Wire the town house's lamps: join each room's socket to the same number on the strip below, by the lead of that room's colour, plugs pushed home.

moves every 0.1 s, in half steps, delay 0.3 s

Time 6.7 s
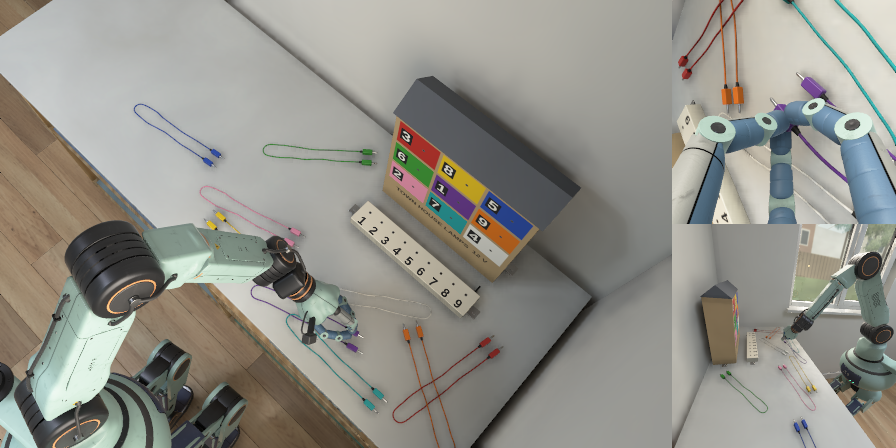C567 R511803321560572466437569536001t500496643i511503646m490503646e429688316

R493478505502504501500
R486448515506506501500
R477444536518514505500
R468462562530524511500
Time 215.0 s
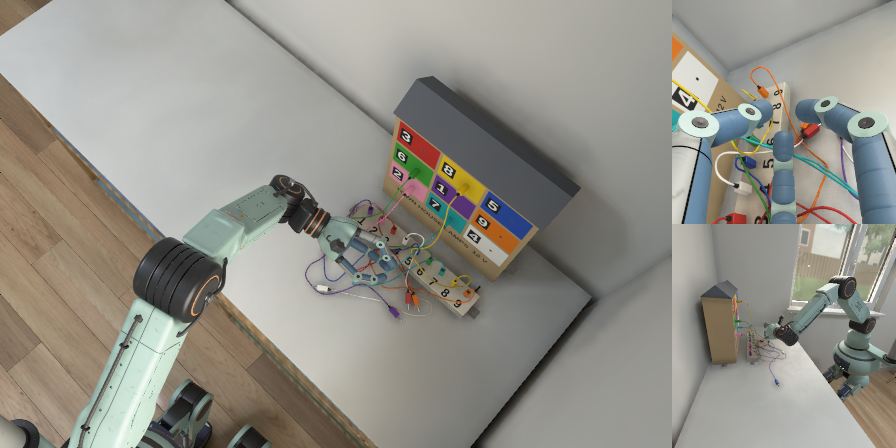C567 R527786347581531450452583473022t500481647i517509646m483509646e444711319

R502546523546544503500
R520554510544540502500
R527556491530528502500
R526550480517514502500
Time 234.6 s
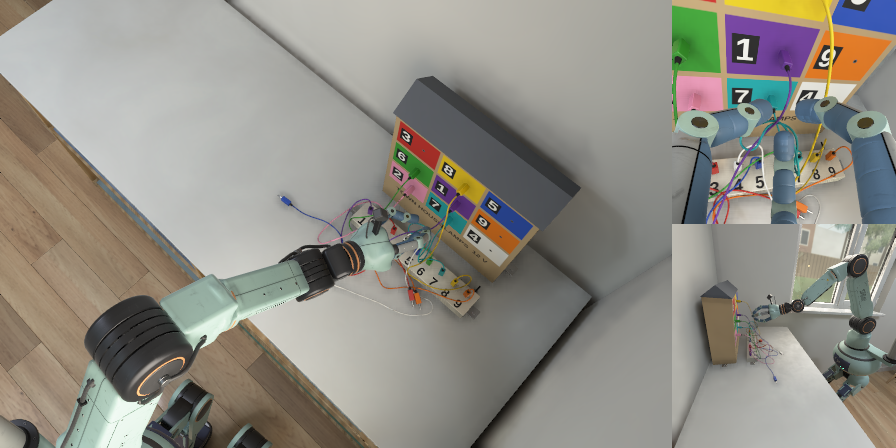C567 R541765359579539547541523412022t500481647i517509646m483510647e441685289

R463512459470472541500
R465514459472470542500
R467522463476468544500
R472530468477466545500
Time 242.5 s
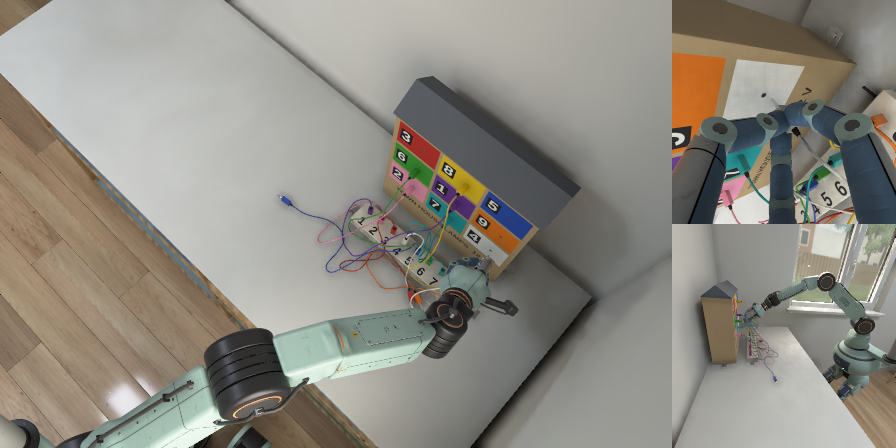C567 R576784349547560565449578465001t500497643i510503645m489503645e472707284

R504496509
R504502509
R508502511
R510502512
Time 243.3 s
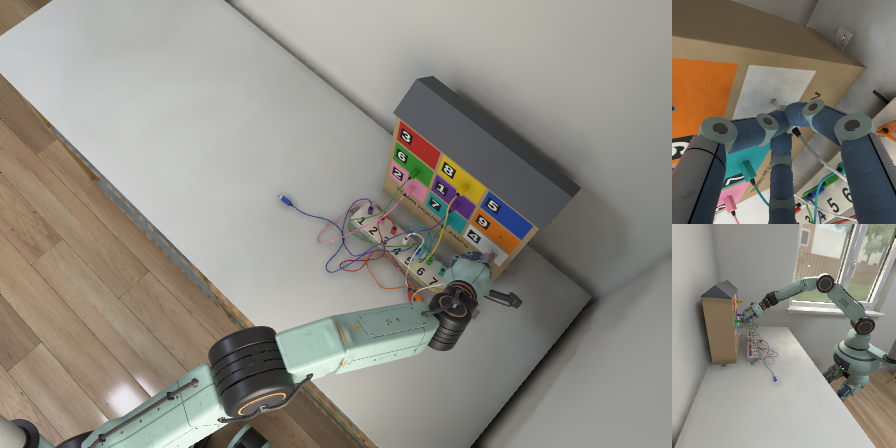C567 R578783352546561565449578463001t500497643i510503645m489503645e473710285

R505502507
R510502512
R513502514
R514504516
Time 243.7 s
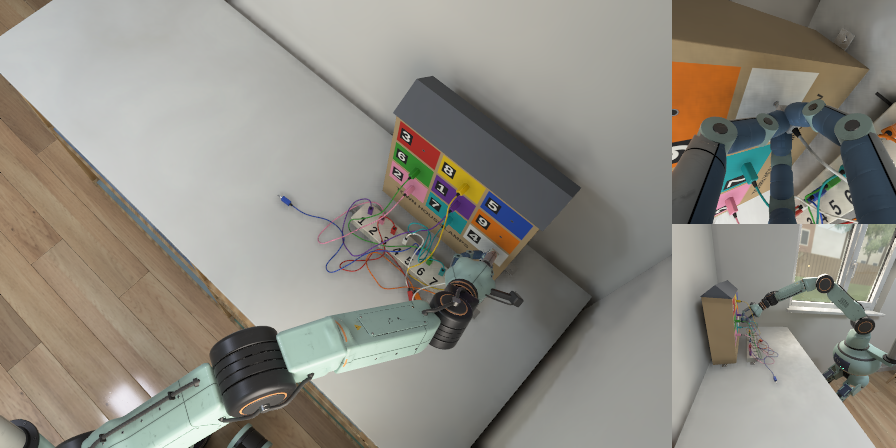C567 R578783352546561565449578463001t500497643i510503645m489503645e474710286

R513506518
hold
R503506504t500506497i478490486m521489487
R496504498
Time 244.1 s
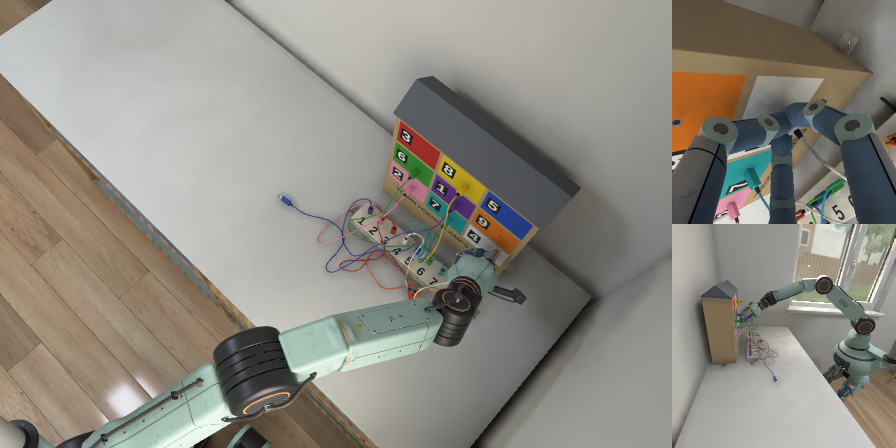C567 R580783354546561565449578463000t500498642i510503645m489504645e475712286

R496504498m522490486
hold
hold
R498502499t500506496i482494490m517493490
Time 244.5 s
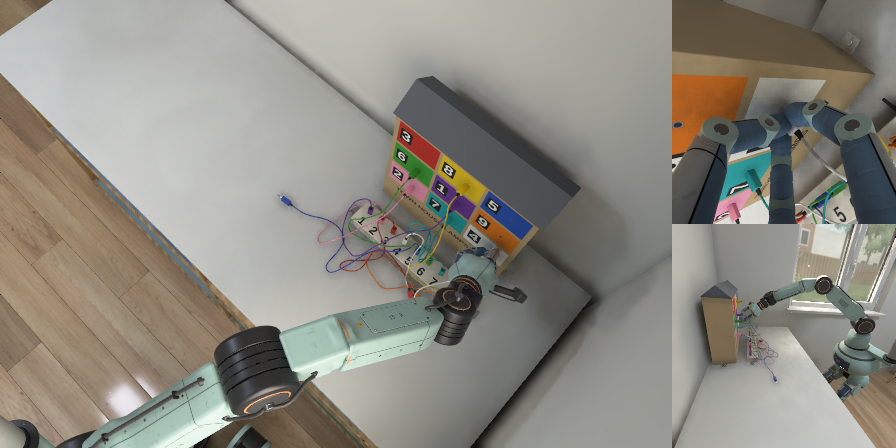C567 R580783354546561565449578463000t500498643i510503646m489503646e475712286

R496502498t500502499i494498497m506498497
R495502497t500499500i501501500m499501500
R494502495t500497500i503502500m497502500
R489502490t500495500i504503500m496503500
R488500487t500488502i505506500m494506500
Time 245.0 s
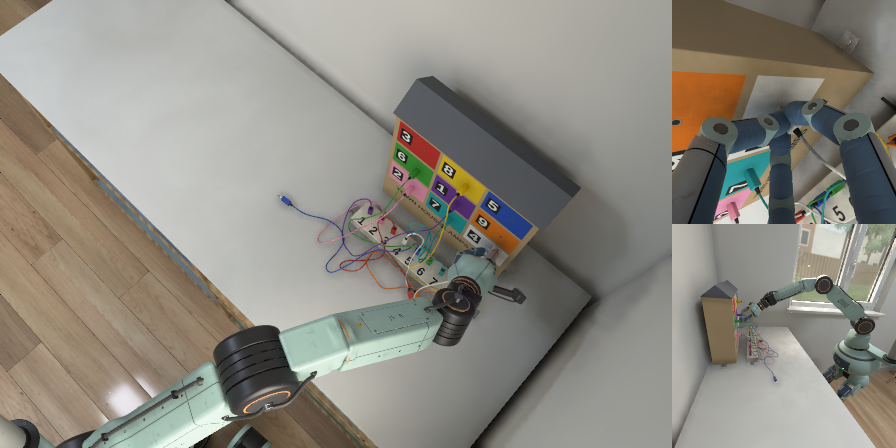C567 R580783354546560565449578463001t500497643i511502646m489503646e475711286

R493500492t500485502m497505500
Rt500490502i502504500
Rt500496501i500502500
Rt500500501
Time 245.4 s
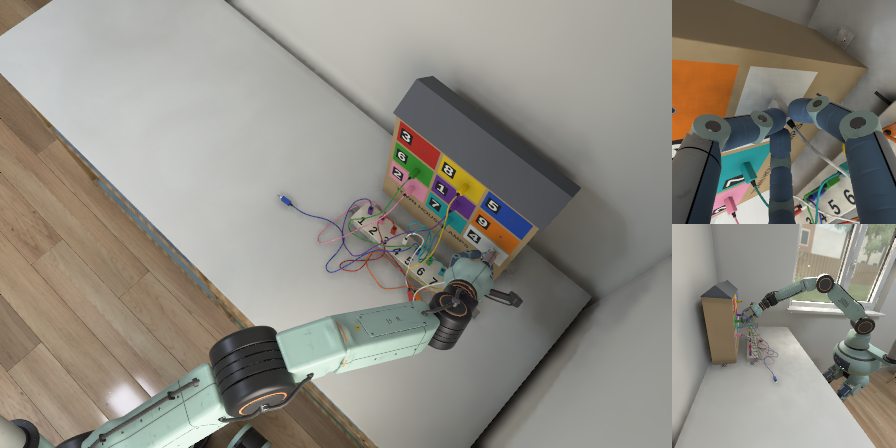C567 R578783352546561565449578463011t500491644i515505646m485505646e473709285

R497496496t500500501m500501501
R480482474499506502500
R458468450497516505500
R434464435496530507500
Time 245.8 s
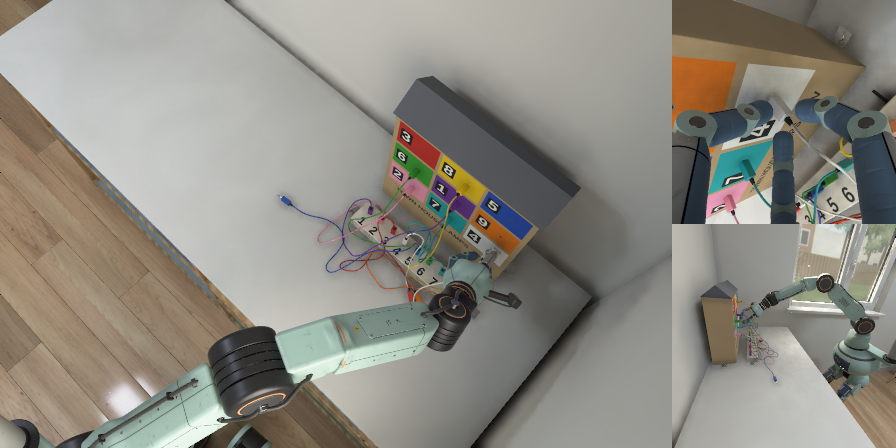C567 R577783352546561565449578463022t500481646i517509646m483509646e473709285

R418476431495542509500
R407496437493550510500
R402514446489552508500
R403528462488548505500
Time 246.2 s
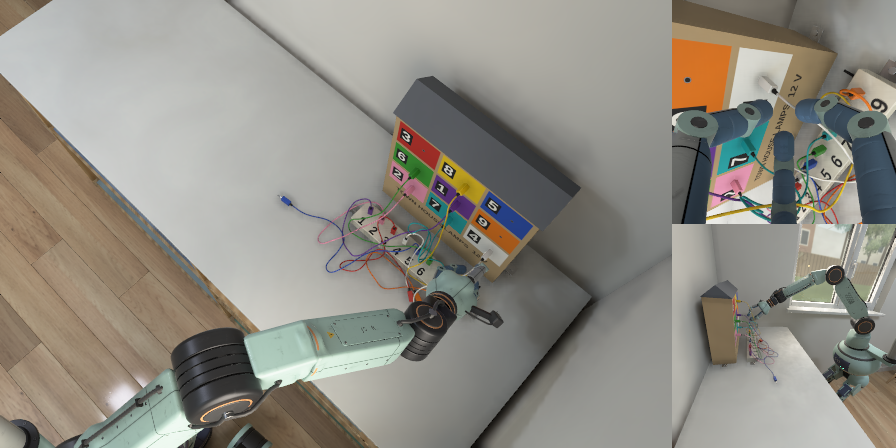C567 R567777340554563555441576471022t500481647i517509646m483510647e463697282

R405536474489544504500
R406546499488538501500
R406556531487532498500
R426564561488528494500
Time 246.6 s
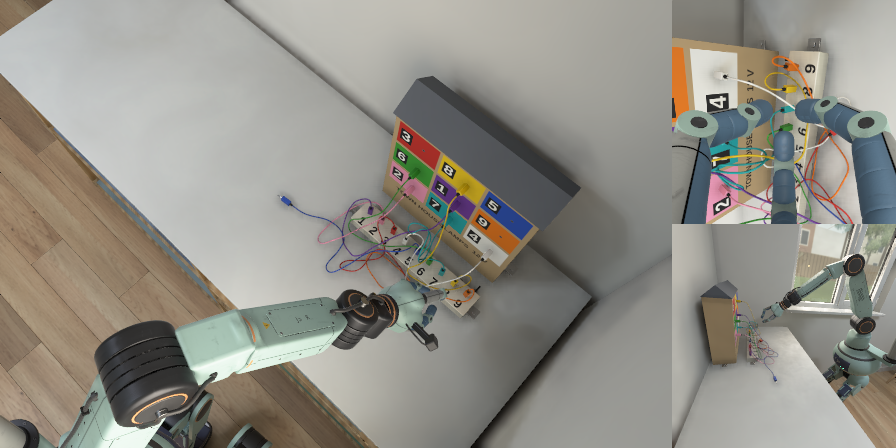C567 R547780329566569529431571490022t500481647i517509646m483510647e444684281

R460572578488524492500
R497572563490520493500
R524564532493514496500
R528542507498508499500
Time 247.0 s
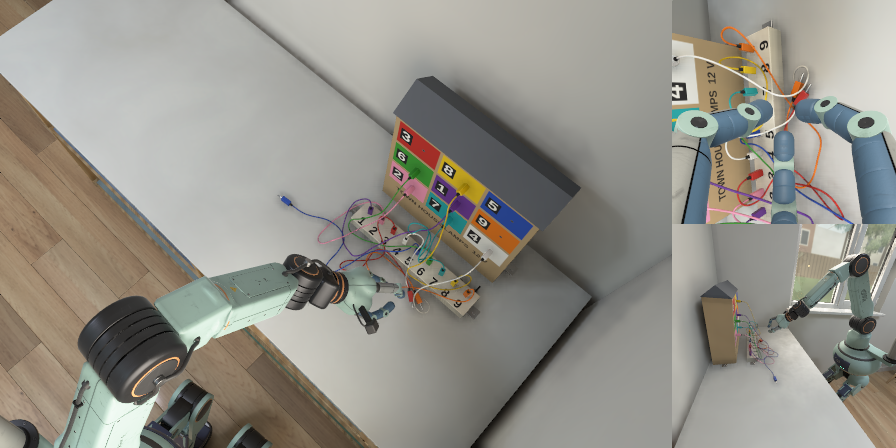C567 R530791337573568507432573500022t500481647i517509646m483510647e439685289

R513518500
R503502499
hold
Rt500501500m502499500
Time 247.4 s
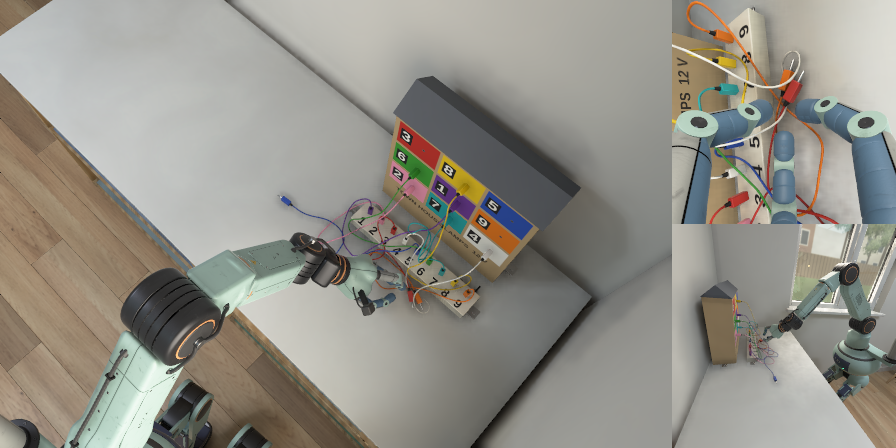C567 R534803343575566497434575503022t500481647i517509646m483510647e447696302

R512506499t500505500i496498500m505497500
R526514498
R536518496498498499500t500505500m505497499
R537516498t500505500i496498500m505497499
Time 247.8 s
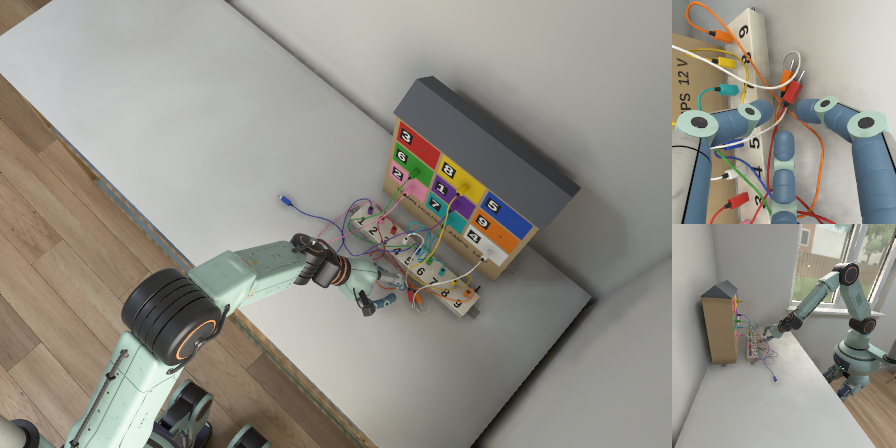C567 R534803343575566497434575503021t500482647i517509646m484509647e447696302

R530518499t500505500i496498500m505497500
R522518500t500505500i496498500
R513520500t500505500i496498500m504498500
R509518500t500505500i496498500m505497500
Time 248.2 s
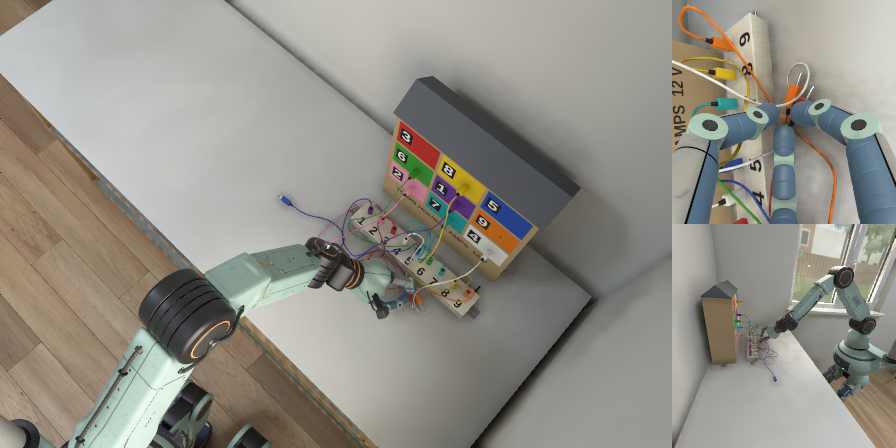C567 R542807342575566497434575502009t500488647i512507646m490506646e451700303

R504514500t500505500i496498500m505497500
Rt500506500i496497500m505497500
Rt500507499i495498500m506497499
Ri494498499
